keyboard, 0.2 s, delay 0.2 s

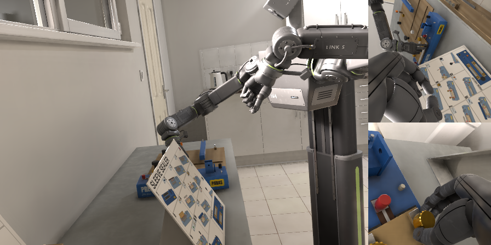R -55 450 1340, -1 100 1, 42 1 -91, 19, tips 13 23 105, 20 55 106, 5 55 106, -8 34 55, -18 33 50. L 162 167 919, -53 82 -22, 9 -21 -97, 0, tips 15 -31 91, 16 -48 92, 6 -37 62, -8 -34 56, -18 -33 50. Base. Camera 535, -2 18 98, 99 13 0

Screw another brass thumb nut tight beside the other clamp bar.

R> w1 e21 x18 thumb 1 8 -2 index 0 -4 -1 middle 0 -3 -1 ring 0 0 -1 little 0 0 -1 L> r1 w1
